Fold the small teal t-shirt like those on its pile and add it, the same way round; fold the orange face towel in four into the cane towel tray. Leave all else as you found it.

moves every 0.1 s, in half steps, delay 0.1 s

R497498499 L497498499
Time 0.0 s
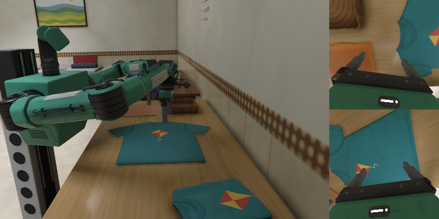C517 R503584512499600499482499402110e458542431 L480592611500600500482500402110e422551682

R498498496500498500500 L499498498500502500500
R500500496500496500497 L500498496500504500497
R501502493500492500500 L504500494500506500500
R502504490500488500496 L507502492500508500496
R503506487500482500500 L510502488500512500500
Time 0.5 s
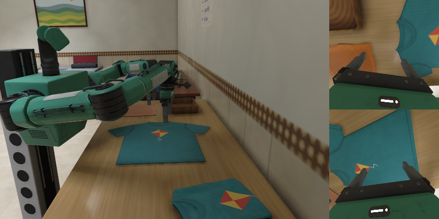C517 R503585511499600499485499401107e458543431 L481593610500600500479500402107e423550681

R504506485500478500495 L512502487502516499495
R506508481502474499500 L515504486502520499500
R507510479502470499495 L516504483499522498495
R509512478499468498500 L520506481499524498500
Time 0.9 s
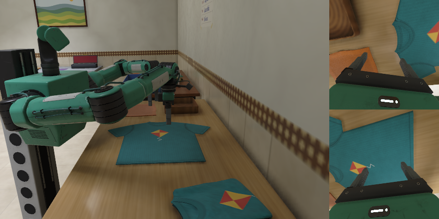C517 R504587508499600499501499400098e457544429 L484594608500600500468500405098e426548680

R509512478499466498495 L521506480500526500495
R508512476500464500500 L521506480500526500500
R508512476500464500495 L520506478500526500495
R508512476500466500500e497508490 L521506480500526500500
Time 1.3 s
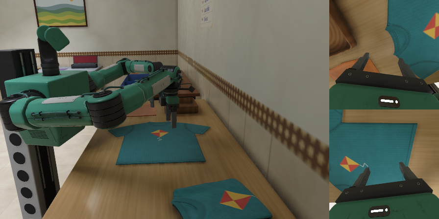C517 R507590504500600499526499403088e457547426 L488596604500600500451500413088e432546677

R510512475500466500495e494504488 L521506480500528500495
R510512475500464500500 L521508480499528498500e525484483
R508512476499464498494 L521506480499526498494
R508512476499464498500 L521504480500526500500
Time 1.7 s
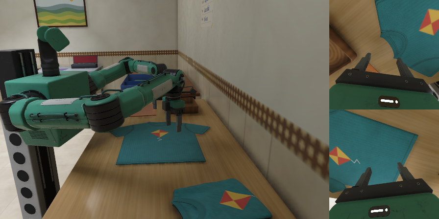C517 R509593499499600499550500414078e456549423 L494598600500600500434500425078e437543673

R508514476500464500495 L519508479500526500495
R511512477500464500500 L521506480500526500500
R509512478500464500495 L521506480502526499495
R508512476500464500500 L521506480501526497500
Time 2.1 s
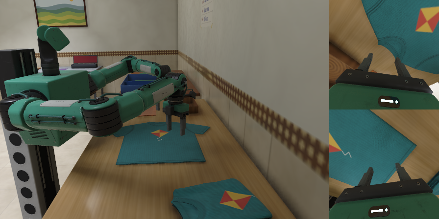C517 R512596494500600499572500430067e455551420 L499599596499600500421499439067e443541670

R510512475502466499495 L521508480499526498495
R510512475502466499500 L521506480500526500500
R508512476499464498494 L520506478500528500494
R508512476499464498500 L521506480500528500500
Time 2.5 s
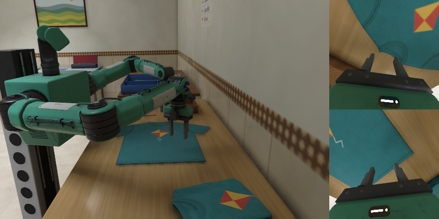C517 R514599489500600500587500452057e454554418 L504601592500600500410500456057e448540666

R508512476500464500495 L521506480500526500495e526490476
R509512478500466500500 L520506481499524498500
R509512478500468500497 L520506481499524498497
R508510480500470500500e498504496 L519506484500522500500
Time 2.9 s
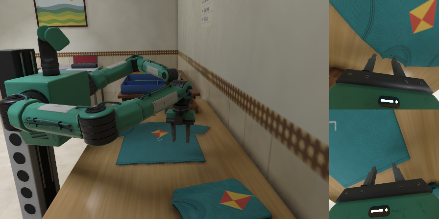C517 R516602484500600500597500476046e453556416 L509603588500600500403500475046e453539661

R506508481499472498500e498498496 L514504484500520500500
R504508485499478498500 L512502487499518498500
R503506487500482500497 L510502488499514498497
R502502490500486500500 L507500492500510500500
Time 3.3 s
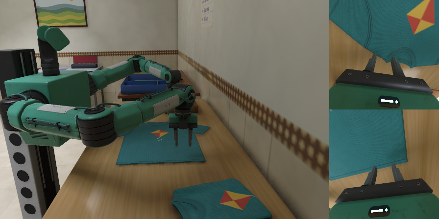C517 R518604480500600500600500497043e452556414 L513605585500600500401500490043e456539658

R500502491500490500500 L504500494502506499500
R499500494 L501500497502504499500
L499498498500502500500
hold
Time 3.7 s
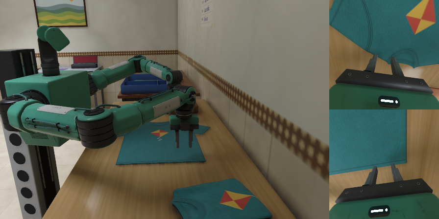C517 R519605479500600500600500505040e452557414 L514605584500600500400500495040e458539657

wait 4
R496498497 L496496497
hold
L496496497
R497498499
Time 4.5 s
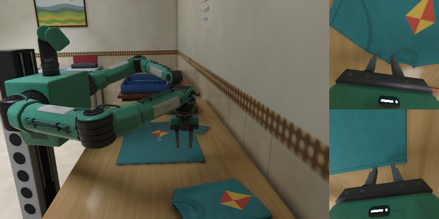C517 R519605479500600500600500504040e451557414 L514605584500600500400500496040e458539657

hold
L497500499
R497504499 L497504499
R497510499 L498510501
R498518496 L499516503
R498522496 L499522503
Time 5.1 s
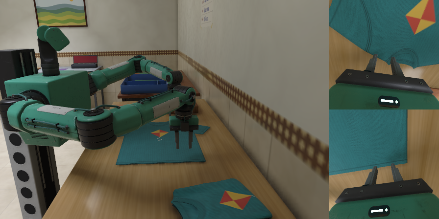C517 R519606479500600500600500504040e451557414 L514606584500600500400500496040e458539657

R498526496 L499524503
R498526496 L499526503
R498526496 L499524503e506504495
R496524497 L498522501
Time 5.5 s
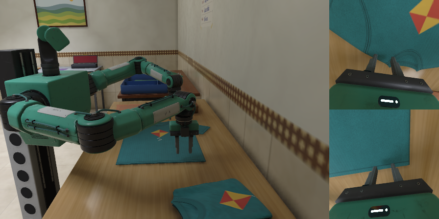C517 R519612478500600500600500504040e451560413 L514612585500600500400500496040e458542657

R496518497 L498516501
R498512496 L498512501
L498506501
hold
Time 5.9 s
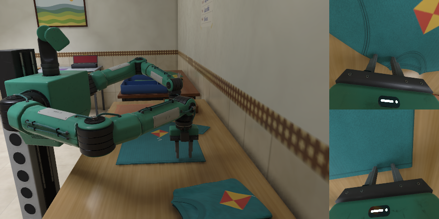C517 R519616478500600500600500504040e451562413 L514616585500600500400500496040e459542657

hold
hold
R497500499
R497502499 L499500498
R497504499 L499504498
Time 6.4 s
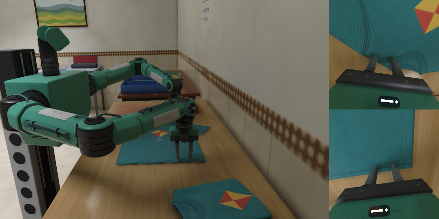C517 R519617478500600500600500504040e451563413 L514616585500600500400500496040e459543657

R497506499 L497506499
R497506499 L497504499
R497504499 L497502499
R499502498 L497502499
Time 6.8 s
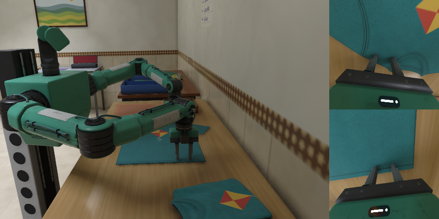C517 R519618478500600500600500504040e451563413 L514618585500600500400500496040e459543657

hold
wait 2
R497500499 L499500498
R497504499 L499502498
R497506499
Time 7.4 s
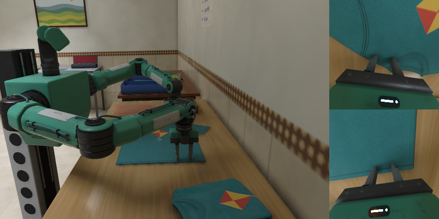C517 R519618478500600500600500504040e451564413 L514618585500600500400500496040e459544657

R500506500 L497504499
hold
R497506499
hold
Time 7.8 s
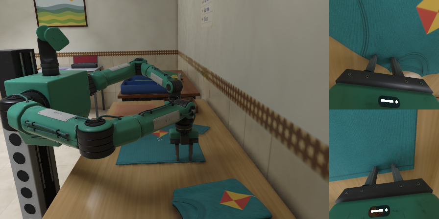C517 R519619478500600500600500504040e451564413 L514618585500600500400500496040e459544657

L499506498
hold
R499506498500500500496 L497504499500500500496
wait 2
L499506498500500500497
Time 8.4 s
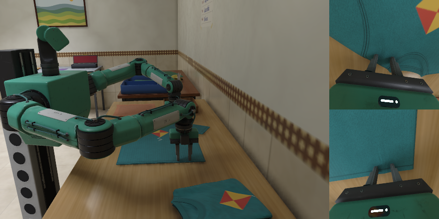C517 R519619478500600500600500504036e451564413 L514618585500600500400500496037e459544657

hold
R497506499502500499497 L497504499
R497506499502500499496
L499504498500500500497
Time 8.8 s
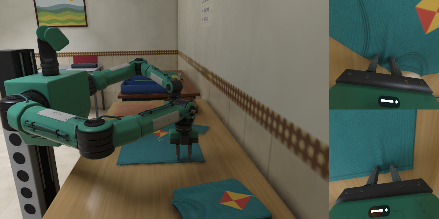C517 R519619478500600500600500504033e451564413 L514618585500600500400500496034e459544657

R500506500500500500497 L499506498500500500496
hold
L498504501
R499506498500500500497 L498506501500500500497
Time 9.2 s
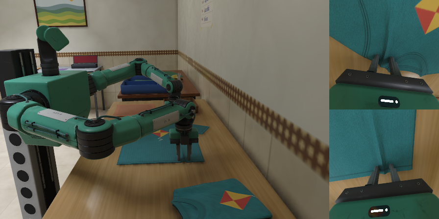C517 R519619478500600500600500504030e451564413 L514618585500600500400500496030e459544657

hold
hold
R499506498500500500496 L497504499500500500496
hold
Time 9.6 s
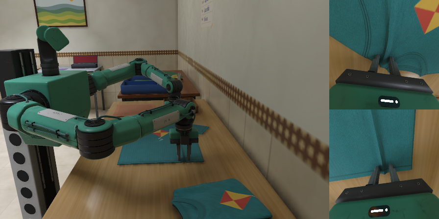C517 R519619478500600500600500504024e451564413 L514618585500600500400500496024e459544657

R499506498500500500496 L499506498500500500496
hold
R497506499499500498495 L498506501502500499496
hold
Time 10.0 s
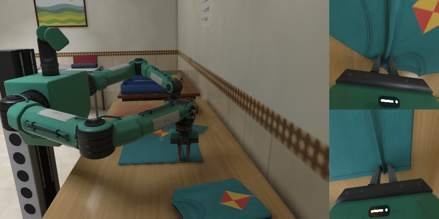C517 R519619478500600500600500504016e451564413 L514618585500600500400500496017e459544657

R499506498500500500500 L498506501501500502497
hold
R499506498500500500496 L497506499500500500497
hold
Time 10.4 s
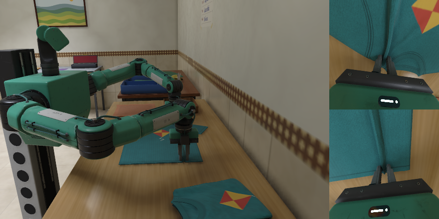C517 R519619478500600500600500504013e451564413 L514618585500600500400500496013e459544657

R497506499500500500496 L498506501500500500497
hold
L498506501500500500497
hold
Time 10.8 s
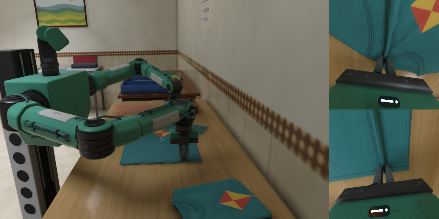C517 R519619478500600500600500504009e451564413 L514618585500600500400500496007e459544657

R499506498500500500497
hold
hold
hold
hold
R499508498
hold
R499506498
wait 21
R499508498
hold
R499506498
hold
hold
hold
hold
hold
hold
hold
hold
hold
hold
hold
hold
hold
hold
hold
hold
hold
R499508498
hold
R499506498
hold
hold
hold
hold
R497502499 L497502499503500501500
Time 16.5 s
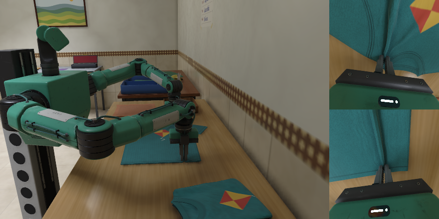C517 R519619478500600500600500505005e451564413 L514618585500600499400500496007e459544657

R497496499 L496496500
R495486498 L494486501
R491474500 L489474501
R487466500 L487466500500498500495
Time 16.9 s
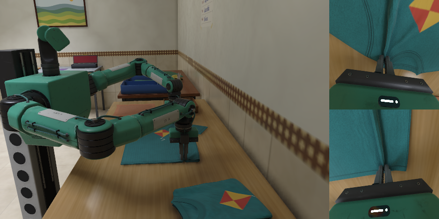C517 R518617478500600500600500504005e451564413 L514617585500600500400500496006e459544657

R484466499 L484466499
R481468498 L482466500
R479468497 L479466499
R474466497 L475468499
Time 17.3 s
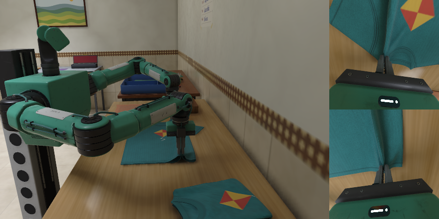C517 R515610478500600500600500504005e450561411 L511610585500600500400500495003e456542659

R472468498 L472470498
R470472497501500502500 L470470497e489484505
R467472497 L468470498503502501500e491486505
R464472496 L465472497e490492507
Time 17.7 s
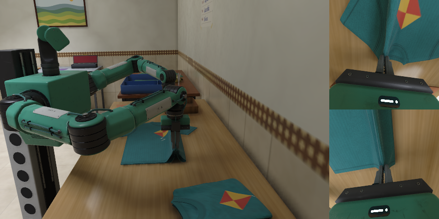C517 R509604477500600500600500504005e448558408 L505603585500600500400500495003e453540661

R464474496 L462476497e490496507
R464480496 L464478496e489498510
R467484497 L469480496e492496506
R474488497 L474486497e494498505
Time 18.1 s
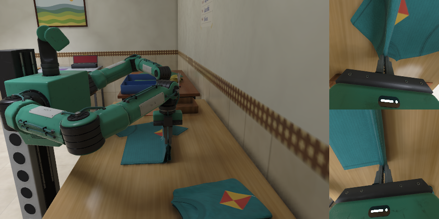C517 R502599477500600500600500504005e445556404 L498599585500600501400500496003e451539663

R483492497 L481492498e496498504
R490494498
hold
hold
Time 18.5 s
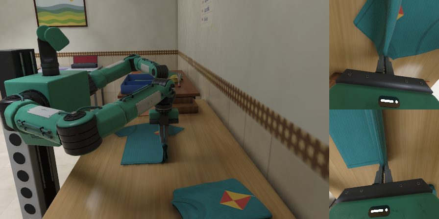C517 R499598477500600500600500504005e444555402 L495597584500600501400500496003e449538664

L497498499
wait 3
R495496498 L496494500
R490492498 L488490499
R484484499 L481484498
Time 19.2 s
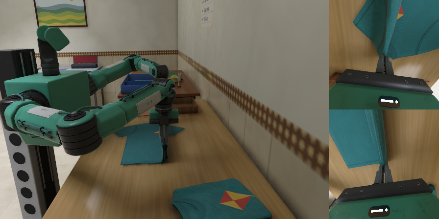C517 R499598477500600500600500504005e444555402 L495597584499600501400499496003e449538664

R479478497 L477478498
R473474496e490486489 L475472499
R469472496e491484491 L470470499
R468470498e491486491 L468468498
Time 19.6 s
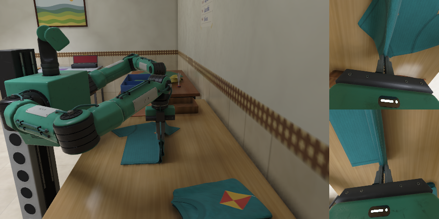C517 R495594476500600500600500504005e442553401 L491593584500600501400500496003e447537666

R468468498e492486493 L466468499
R467468497e487482488 L466468499
R467468497e487484488 L465466497497500499500
R467468497e492490493 L465466497
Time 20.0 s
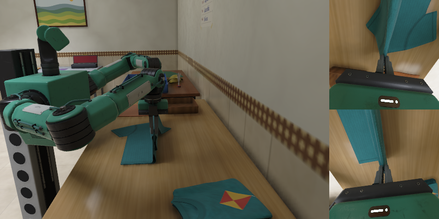C517 R489587476500600500600500504005e439550398 L484587584500600501400500495003e444536667

R468468498500498500500e492490493 L466468499
R467468497e489484492 L468468498
R467468497e484468490 L468468498
R467468497e482460491 L468466498
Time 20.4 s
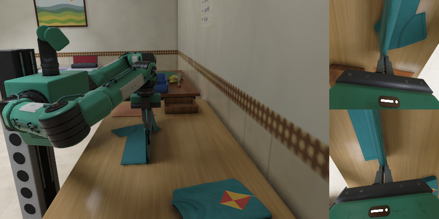C517 R482581476500600500600500505005e437546396 L477580584500600500400500496003e441535669

R468470498e485470492 L468468498
R472474498e488480495 L470472499
R477478498e491486496 L475476499
R483482497e495490498 L482482500
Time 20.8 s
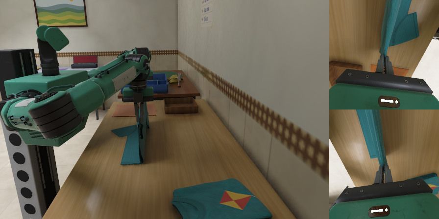C517 R476575475500600500600500505005e433540394 L471573584500600500400500496003e439533670

R487488497e496496497 L488488499
R493494499e500500500 L493494499
Re503504501
R497498499
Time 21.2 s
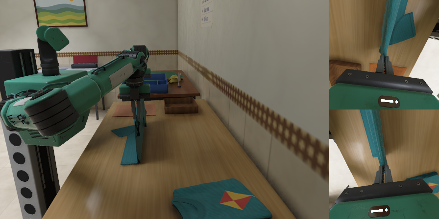C517 R473572475500600500600500505005e432538394 L468571584500600500400500496003e438532670

hold
hold
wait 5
R500500500 L502500499
R504502500 L504502500
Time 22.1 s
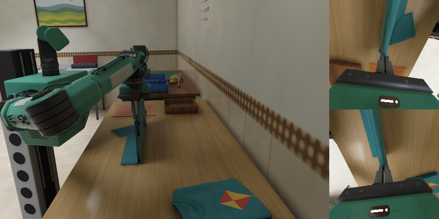C517 R473572475500600500600500505005e432538394 L468571584500600500400500496003e438532670

R509506500 L509506500501498502500
R513510498499500503500 L513508500
R517514498500500504500 L518512500499500503500
R522516500500500504500 L521514501500500504500
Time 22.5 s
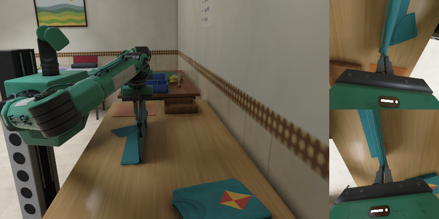C517 R476574475498600500600502505005e434539395 L471573584499600500400499495003e439532669

R525518501500500504500 L525518501500500504500
R527520500500500504500 L527520500500500504500
R529522499500500504500 L528522502500500504500
R530522501498500505500 L530522501500500504500e513500491
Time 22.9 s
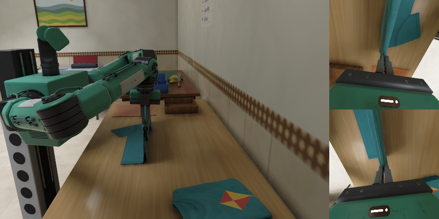C517 R482578475495600500600505505005e437542397 L477577584495600500400495495003e442534668

R530520501498500505500 L529522499498500505500
R530520501500500504500 L530520501500500504500
R529522499500500504500 L528522502501500506500
R527524500500500504500 L529522499501500506500
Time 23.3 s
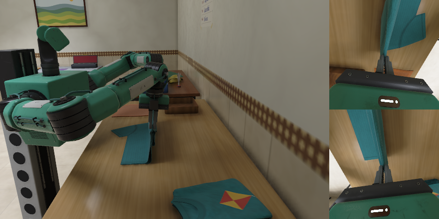C517 R489583476490600500599510505005e440545400 L484582585491600499401491495003e445534667

R527522500500500504500e516504519 L529522499500500504500
R529522499500500504500e516506519 L527522500500500504500
R528522502500500504500 L528522502500500504500
R527524500498500505500 L530522501500500504500
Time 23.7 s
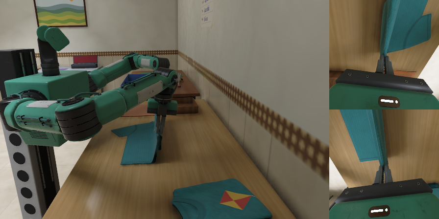C517 R495589476486599499599514505005e444546404 L490588585486599499401486495003e448536664

R529522499498500505500 L529522499498500505500
R527522500500500504500 L527524500499500507500
R527524500501500506500 L525524501501500506500
R527524500499500507500 L525524501501500506500e521500480
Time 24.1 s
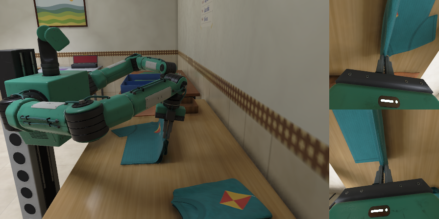C517 R501594476482598499598518505004e447549408 L497593585481598499402481495003e452537661

R527524500499500507500 L527524500499500507500
R525524501499500507500 L527524500499500507500
R524526499499502507500 L525524501499500507500
R524526499500500504500 L525524501501500506500
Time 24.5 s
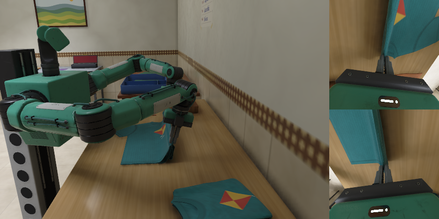C517 R508600477475597499597525505004e451552414 L503599585476597498403476495003e456538658

R526524498500500504500 L525524501501500506500
R525524501499500507500 L526524498501500506500
R525526501499500507500 L526524498499500507500
R527524500499500507500e517506538 L527524500499500507500
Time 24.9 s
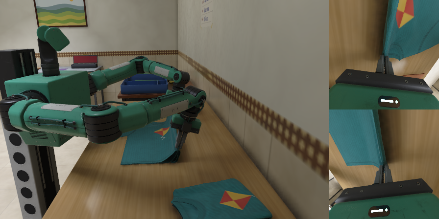C517 R514605477470596498595530505004e455556420 L509605586471596498405470495003e461540654

R526524498499500507500e519506542 L525524501499500507500
R527522500501500506500 L525522501501500506500e526508471
R527522500501500506500 L527522500501500506500e527504469
R527520500498500505500 L529520499499500507500
